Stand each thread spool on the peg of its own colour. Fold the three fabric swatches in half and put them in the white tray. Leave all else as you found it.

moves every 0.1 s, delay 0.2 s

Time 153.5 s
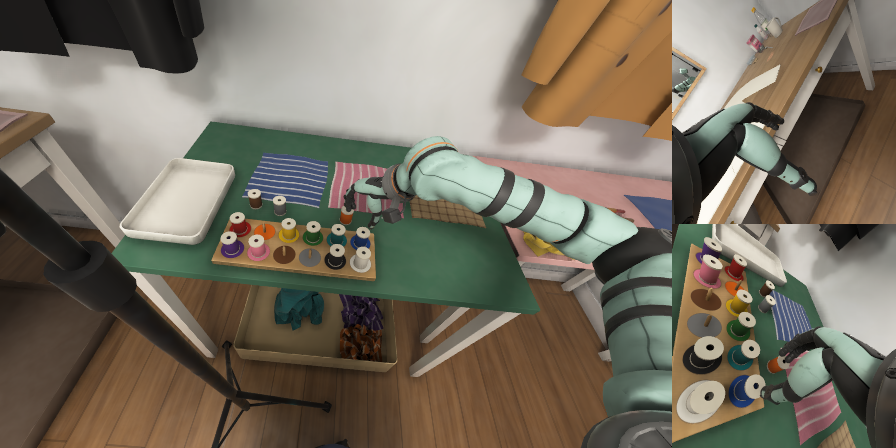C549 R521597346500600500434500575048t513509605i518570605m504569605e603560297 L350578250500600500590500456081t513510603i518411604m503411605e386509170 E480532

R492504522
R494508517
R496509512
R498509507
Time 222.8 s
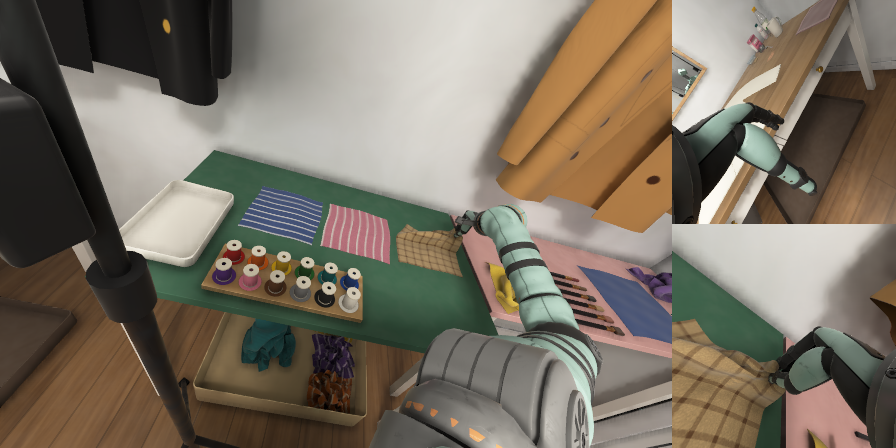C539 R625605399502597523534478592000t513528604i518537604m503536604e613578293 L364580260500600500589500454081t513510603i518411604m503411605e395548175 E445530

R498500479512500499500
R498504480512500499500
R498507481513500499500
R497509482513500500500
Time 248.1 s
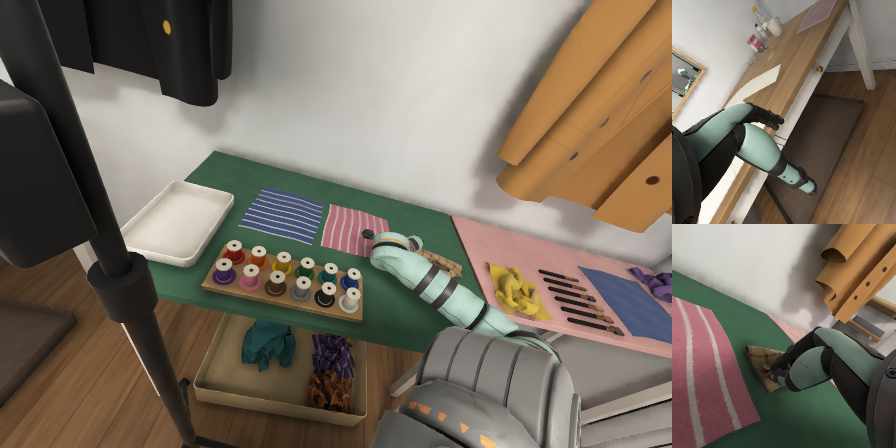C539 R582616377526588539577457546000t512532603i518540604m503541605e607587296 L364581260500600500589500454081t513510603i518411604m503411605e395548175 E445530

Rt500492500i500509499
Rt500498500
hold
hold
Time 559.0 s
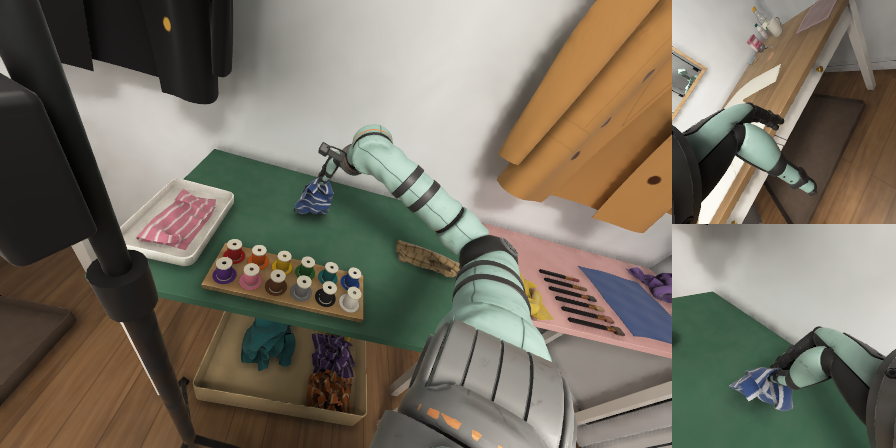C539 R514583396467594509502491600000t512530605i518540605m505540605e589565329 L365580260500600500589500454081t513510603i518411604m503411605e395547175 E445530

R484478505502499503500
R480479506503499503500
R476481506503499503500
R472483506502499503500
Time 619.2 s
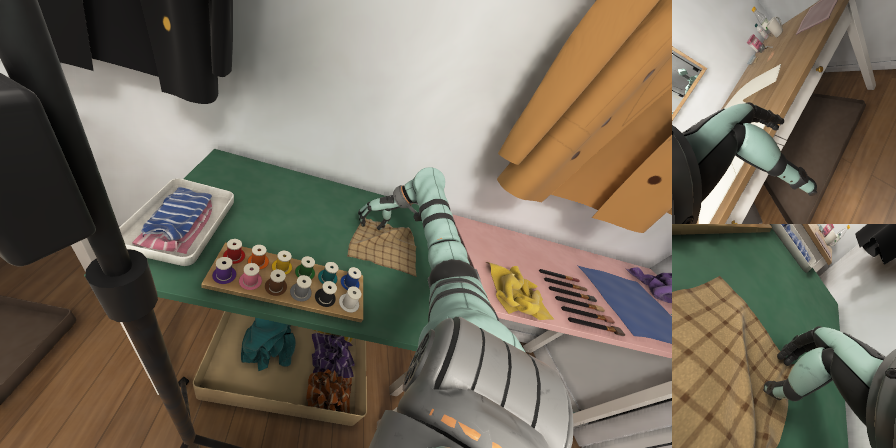C539 R561617402506600504402505520035t512516604i518563605m503564605e582582327 L365580260500600500589500454081t513510603i518411604m503411605e395547175 E445530

hold
R500499498
R500500498
R500500499
hold
R500499499
R501500499
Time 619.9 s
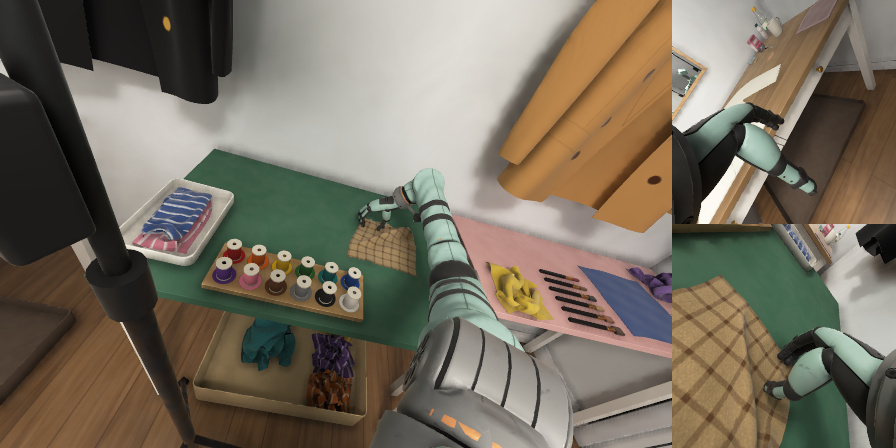C539 R561618402506600504402505521035t512516604i518563605m503564605e582583327 L365580260500600500589500454081t513510603i518411604m503411605e395547175 E445530

Ri500501500
hold
R500500499
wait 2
Ri500501501
R499500499
R496500500
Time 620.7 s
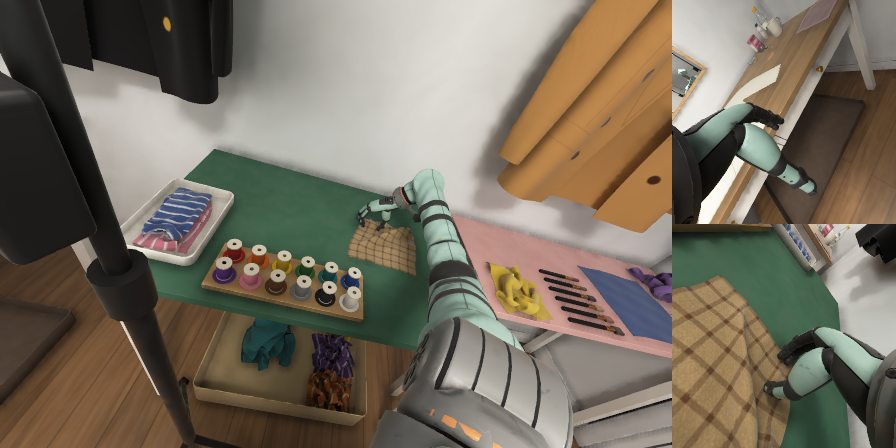C539 R561618402505600504402504520035t512515604i518563605m503564605e582583327 L365580260500600500589500454081t513510603i518411604m503411605e395548175 E445530

R493500501
R491500501i500505500
R491500501
R491500502i500508501
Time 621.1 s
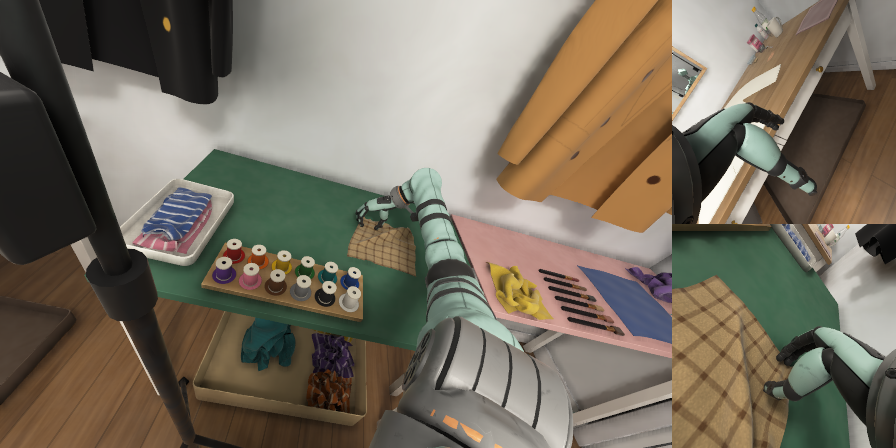C539 R558618403506600504402505520033t512515604i518559605m503564605e581583328 L365580260500600500589500454081t513510603i518411604m503411605e395548175 E445530

R492500501i500509501
R494500500
R496500500i500509501
Ri500510501
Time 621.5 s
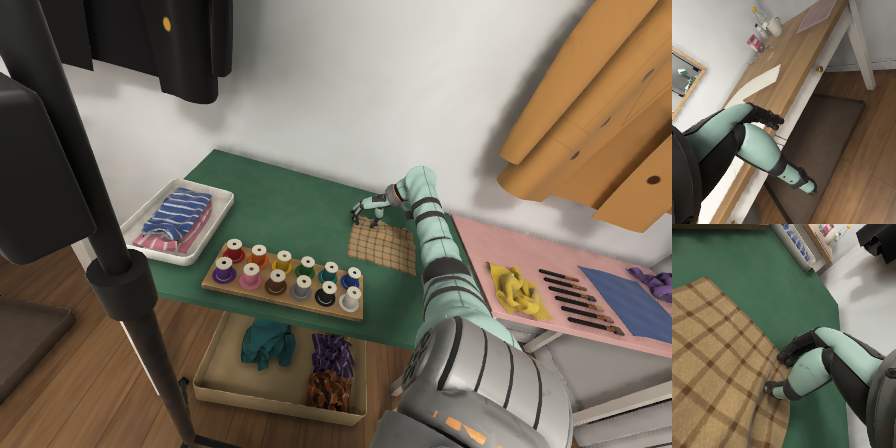C539 R555618404506600504402505520034t512515604i517560605m503564605e579583329 L365580260500600500589500454081t513510603i518411604m503411605e395548175 E445530

Ri500510501
Ri500510501
Ri500510501
R500498499i500510501
R500495499500500501500i500510501
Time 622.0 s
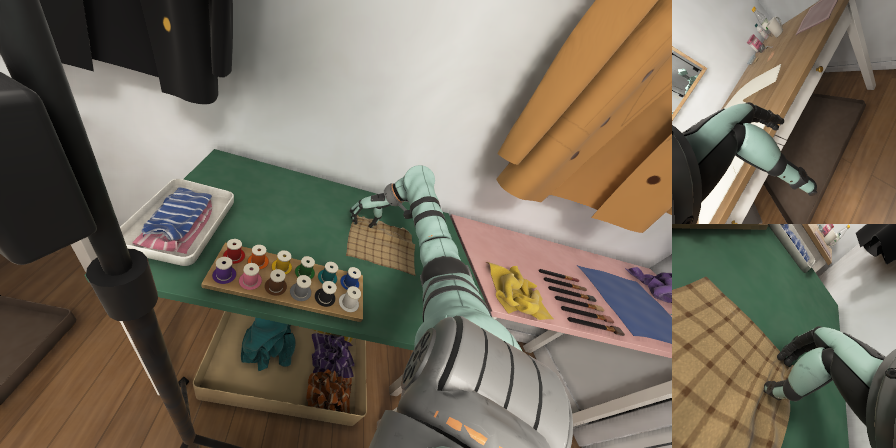C539 R555618404506600504402505520035t512515604i517562605m503564605e579583329 L365580260500600500589500454081t513510603i518411604m503411605e395548175 E445530

R500492498500499502500
R503487495500499502500t500501500i501504499
R506483493500499503500t501509499i500493499m500498500
R510485489499499504500t502519496i500484498m500494499
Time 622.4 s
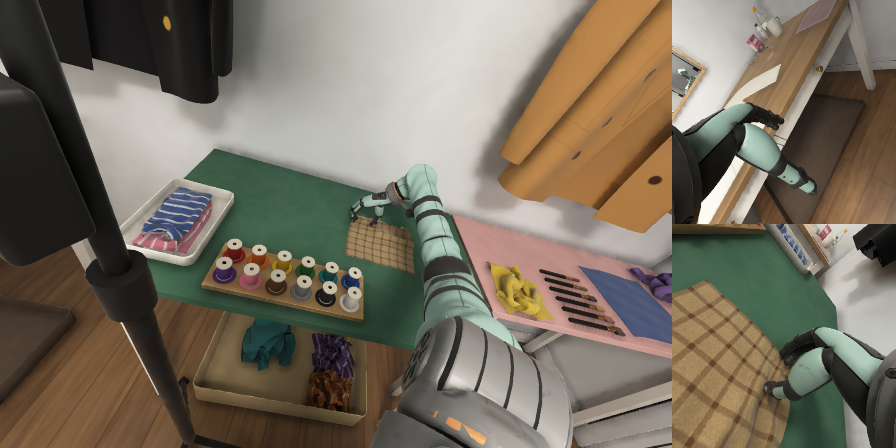C539 R555616403504600504402503520040t512515604i517572606m503564605e579582328 L365580260500600500589500454081t513510603i518411604m503411605e395547175 E445530

R513489485499499504500t500498500i500499500m500500501
R516494482499499504500i500499500m500502500
R518498481499499505500i500502500m500503500
R517500481499499504500i500498500m500501500
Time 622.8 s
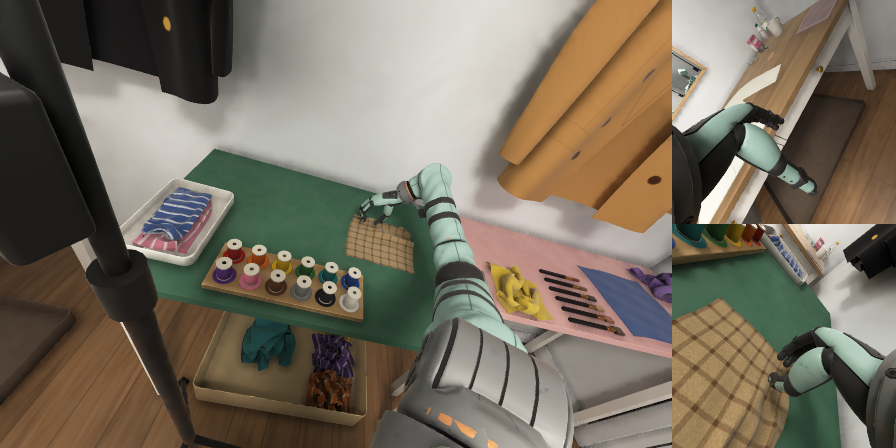C539 R561611397497600503402497518031t513521604i518566605m503562605e586582324 L365580260500600500589500454081t513510603i518411604m503411605e395547175 E445530

R516502482499499504500
R513506486500499503500
R509510490500499503500
R505510494
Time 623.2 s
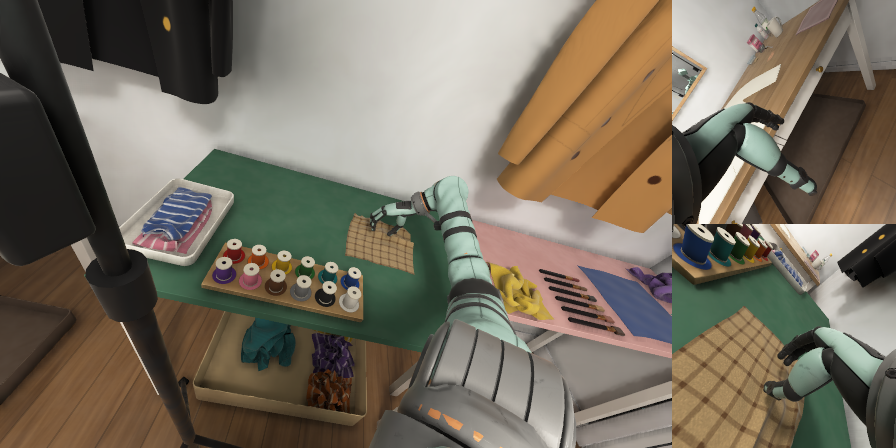C539 R567613390491600502402491517036t512515604i518564605m503563605e592585318 L365580260500600500589500454081t513510603i518411604m503411605e395548175 E445530

R503508496
R501504498
hold
hold
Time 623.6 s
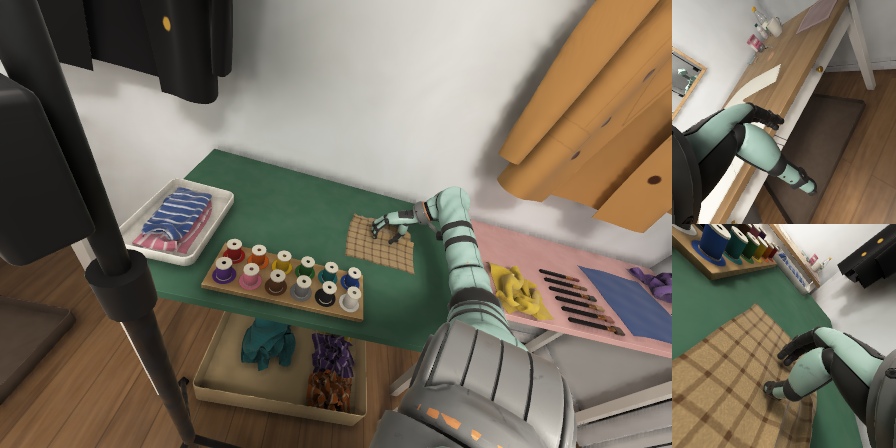C539 R569617389489599502402489516036t512515604i518564605m503563605e592587316 L365580260500600500589500454081t513510603i518411604m503411605e395547175 E445530

hold
R500499498
R500500498
R500500499
R500500499
R500501499
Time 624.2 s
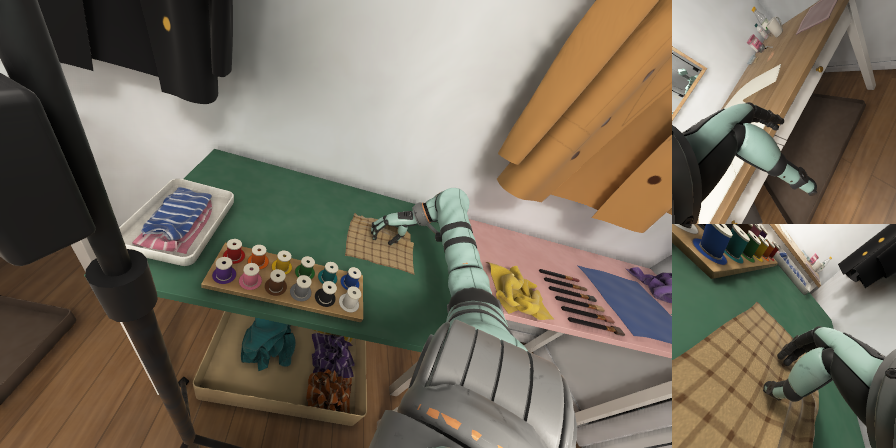C539 R568618389490599502402489516036t512515604i518564605m503563605e592588316 L365580260500600500589500454081t513510603i518411604m503411605e395547175 E445530

hold
R500502499t500500501
hold
R500501499
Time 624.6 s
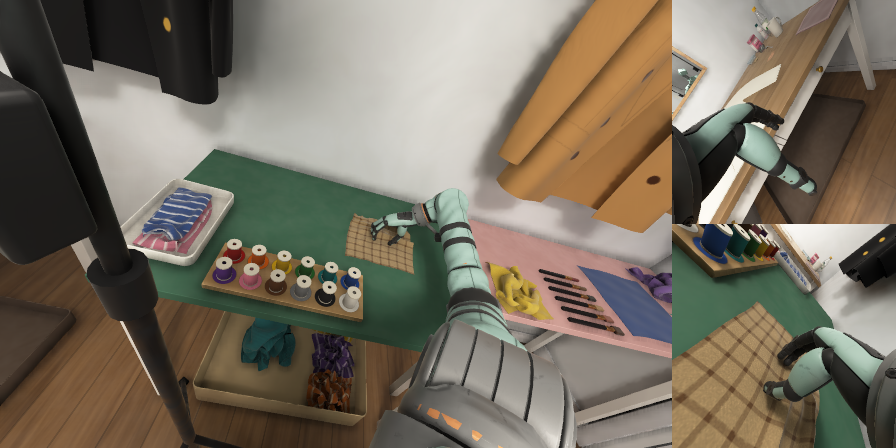C539 R568618389490599502402490516036t512515604i518564605m503563605e592588316 L365580260500600500589500454081t513510603i518411604m503411605e395548175 E445530

hold
Rt501500500
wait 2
Rt500505500i500495500m500495500
R499501500
R497501500i500495500m500495500
R497501500t500501500i500495500m500495500
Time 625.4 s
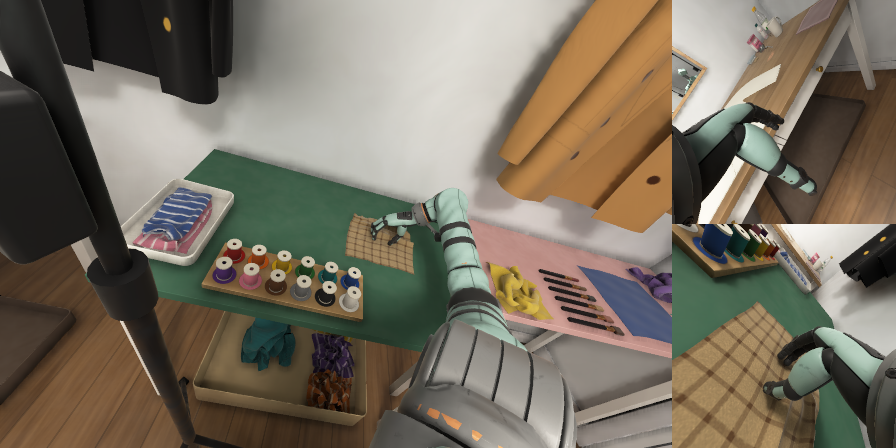C539 R568618389490599502402490516035t512515605i518563605m503563605e592588316 L365580260500600500589500454081t513510603i518411604m503411605e395548175 E445530

R497501500i500495500m500495500
R496500500i500495500m500495500
R496500500t500503500i500495500m500495500
R497500500i500495500m500495500
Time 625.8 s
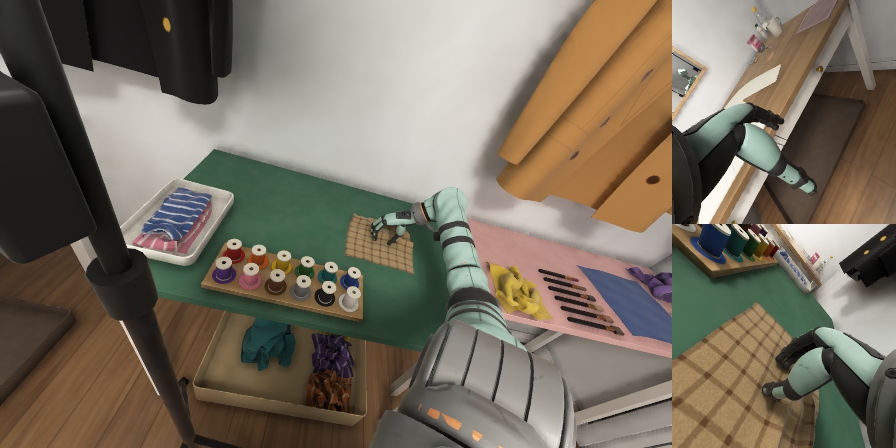C539 R567618390490600502402490516031t513512605i518556605m503556605e591588317 L365580260500600500589500454081t513510603i518411604m503411605e395548175 E445530

R497500499t500504500i500495500m500495500
R497500499t500504499i500494500m500495500
R497500500i500494500m500495500
R496500500i500494500m500495500
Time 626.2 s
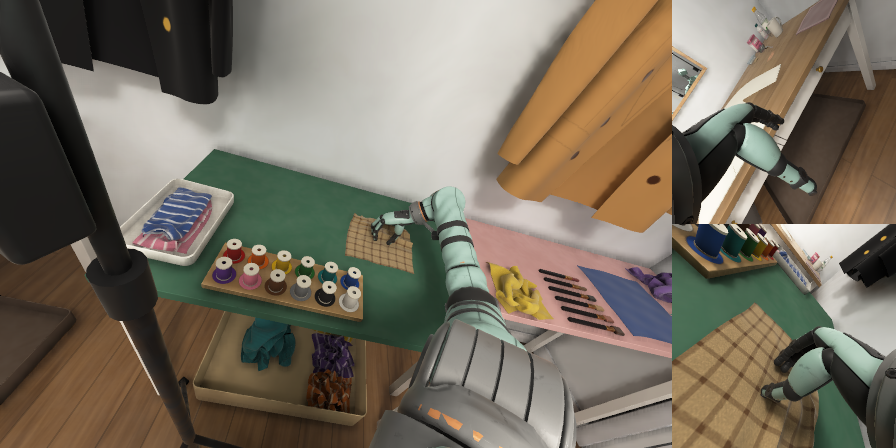C539 R566618390490600502402490516027t512510605i518550606m503549605e591588317 L365580260500600500589500454081t513510603i518411604m503411605e395548175 E445530

Ri500494500m500495500
R497499499i500494499m500494500
R497500499i500494498m500494500
Rt500505500i500497499m500499499
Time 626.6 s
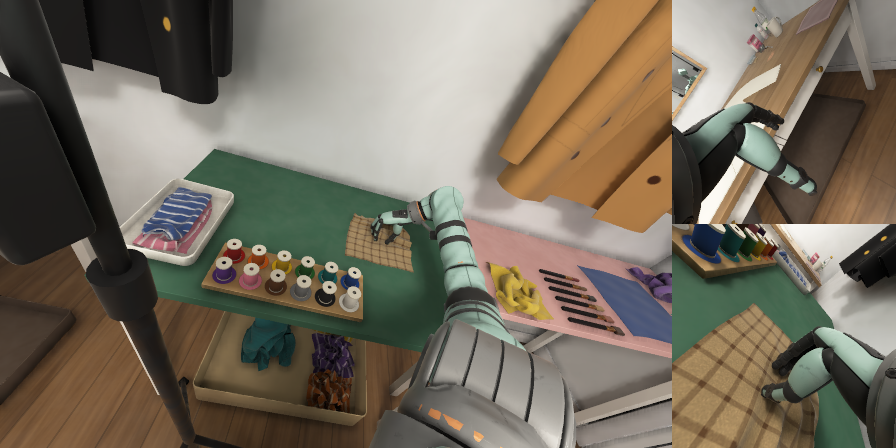C539 R565618390490599502402490516021t512511604i518544606m503544606e591588317 L365580260500600500589500454081t513510603i518411604m503411605e395548175 E445530

Rt501516498i499493497m500497498
Rt502527495i498488494m501495496
Rt503532491i498484491m501492495
R500499499t503524492m501492496
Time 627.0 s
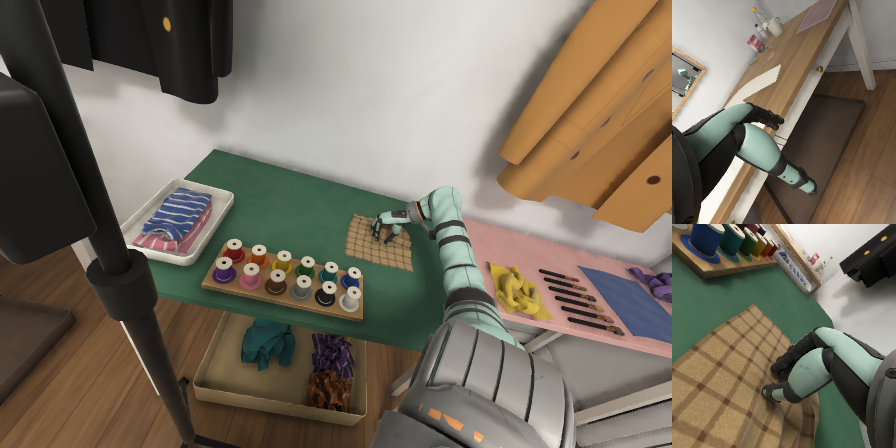C539 R564618390490599502402490516014t512513604i517538604m503540605e590589317 L365580260500600500589500454081t513510603i518411604m503411605e395548175 E445530

Rt502523492i498488493m500494498
hold
R500499499t503523491
Rt503524491
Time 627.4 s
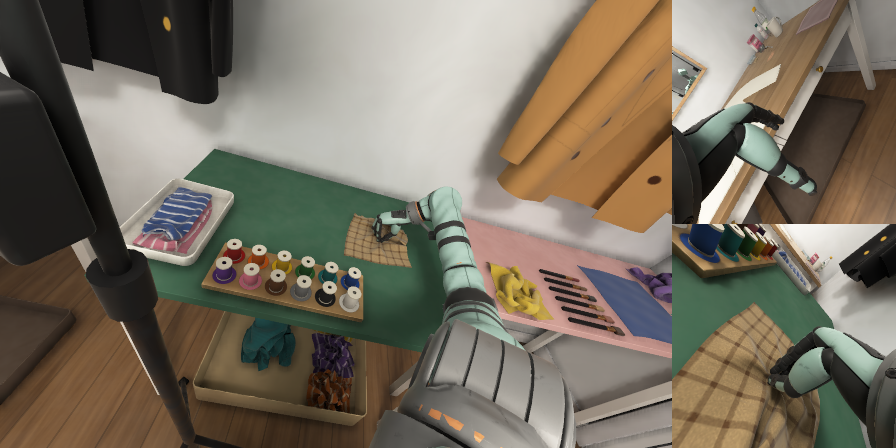C539 R564618390490599502402489516000t513525603i517534602m504533601e590589317 L365580260500600500589500454081t513510603i518411604m503411605e395547175 E445530

R500497499
R500495499500500499500
R500493499499500498500
R500489499499500497500t504518492
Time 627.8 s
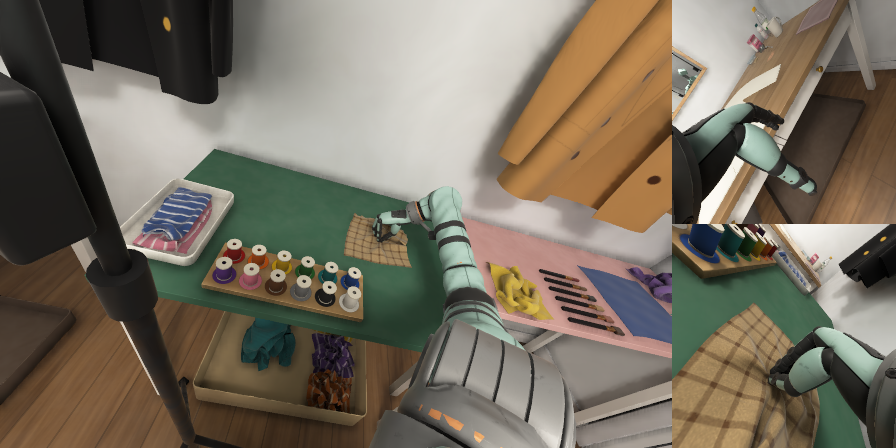C539 R564618390490599502402490516000t511531602i517533602m504533602e591588317 L365580260500600500589500454081t513510603i518411604m503411605e395548175 E445530

R500487499500500497500m500496498
R500487499500500498500
R500488499500500498500
hold
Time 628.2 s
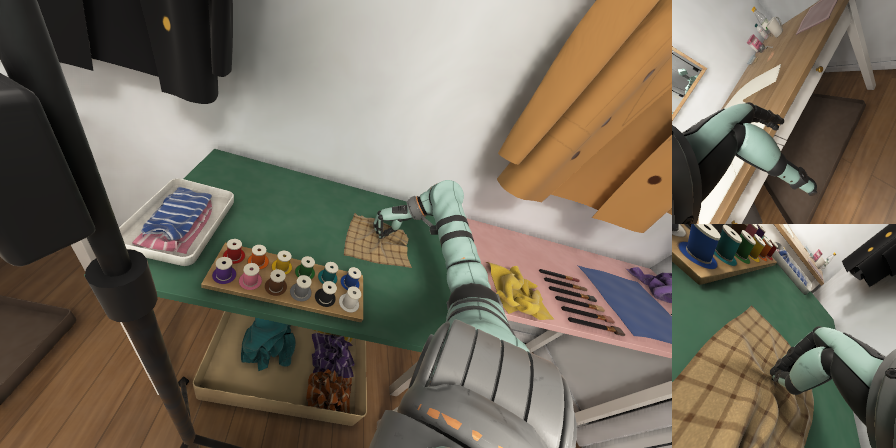C539 R564614390494600501402494516000t511532602i517533602m504533602e592585317 L365580260500600500589500454081t513510603i518411604m503411605e395547175 E445530

Ri499492495m500500498
hold
R500498498t504512495i500497498m499504500
R500498497t502496500i501512503m499512503
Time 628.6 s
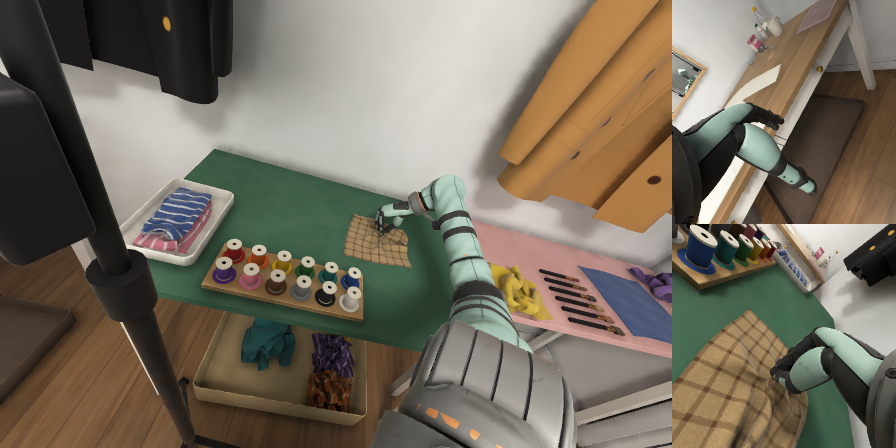C539 R564612390496600501401495516000t511534602i517534602m504535603e593584318 L365580260500600500589500454081t513510603i518411604m503411605e395548175 E445530

R500498496500499499500t501481503i503526504m499525504
R500499496t500476503i501527503m499527503
R499499495500499499500t500481502i500519501m500519500
R499500494i499511499m500510499
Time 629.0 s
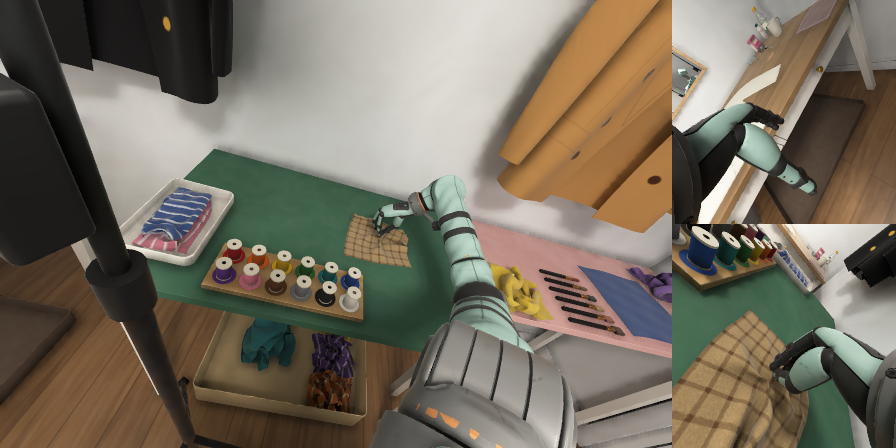C539 R564612389496600501401496516012t512527603i520550606m503552606e593584317 L365580260500600500589500454081t513510603i518411604m503411605e395547175 E445530

R500501494500498500500i498505499
R500502495t500499500m500501500
R499503496500499499500
R499503497500499499500t501501501i499500500m501499500
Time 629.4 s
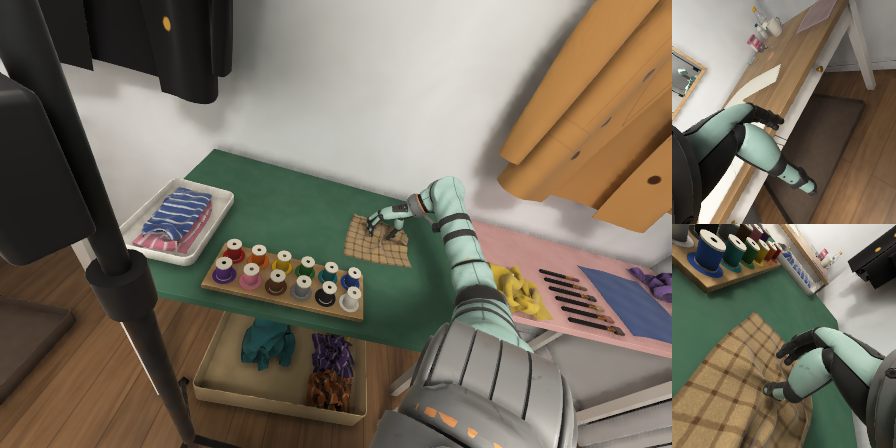C539 R564613387497600500401497514040t512513604i519565606m503566606e594585316 L365580260500600500589500454081t513510603i518411604m503411605e395547175 E445530

R500503497
R500503498500499499500
R500502498
R500502498
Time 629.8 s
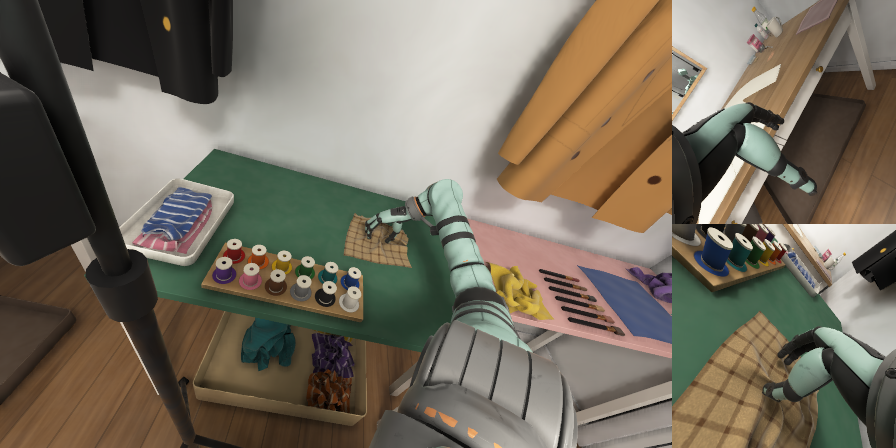C539 R564615386498600500401498512040t513513605i518565605m503565606e593586315 L365580260500600500589500454081t513510603i518411604m503411605e395547175 E445530

R501502498
hold
R500499499
hold
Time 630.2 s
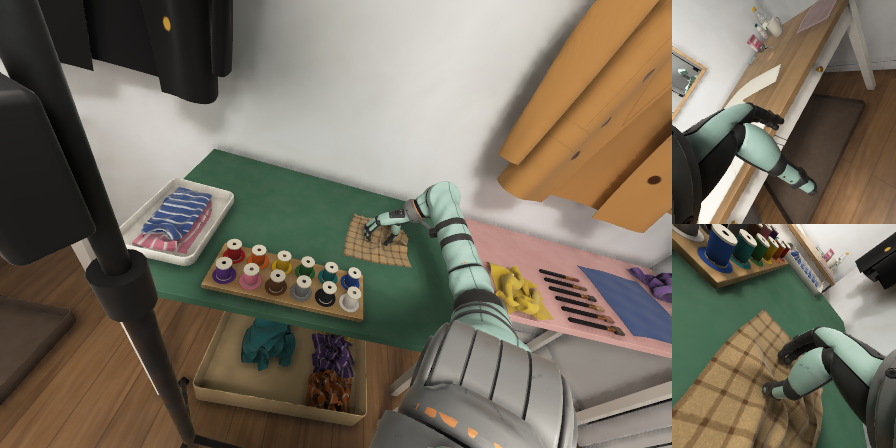C539 R564617386499600500401499512039t513514605i518565605m504565606e593587315 L365580260500600500589500454081t513510603i518411604m503411605e395547175 E445530

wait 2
R500499499
R500500499
R500500498
R500500498
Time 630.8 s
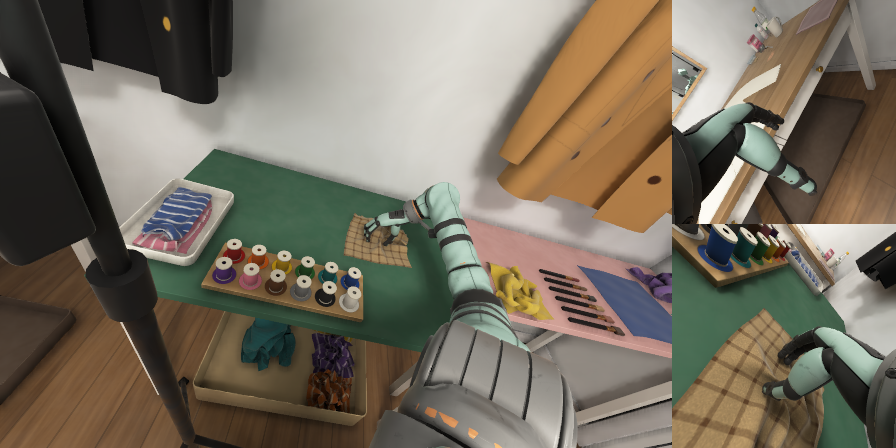C539 R564618386499600500401499512039t513514605i518565605m504565606e593587315 L365580260500600500589500454081t513510603i518411604m503411605e395548175 E445530

R501501499
hold
R500500499
R500501499
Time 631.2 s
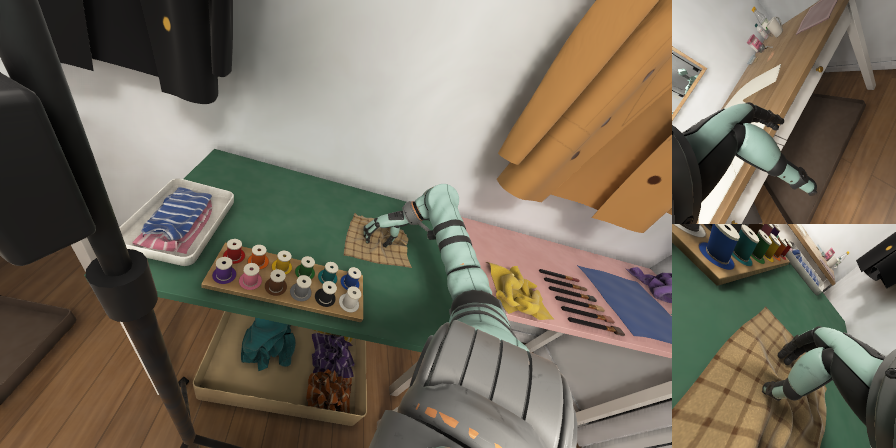C539 R564618386499600500401499512039t513514605i518565605m504565606e593588315 L365580260500600500589500454081t513510603i518411604m503411605e395547175 E445530

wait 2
Rt500504500i500496500m500496500
Rt500505500i500495500m500494500
Ri500495500
Rt500506500i500494500m500494500
